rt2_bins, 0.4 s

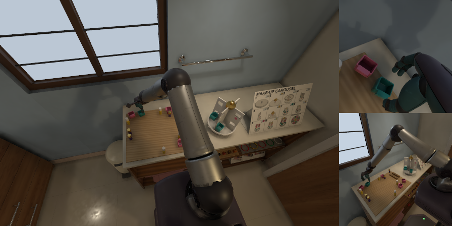R 684 220 85, 0 0 -100, 92 39 0, 59, tips 15 10 125, 24 84 126, 6 84 125, -10 40 66, -21 39 60. Base. Head -11 52. Camera 17 140 851, 60 -12 -79, -20 -98 0

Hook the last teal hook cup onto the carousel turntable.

0 128 128 111 127 126 128 116 128 131 128 128 125 128 128 125 128 128 128 128 129 128 128 128 128 128 128 128
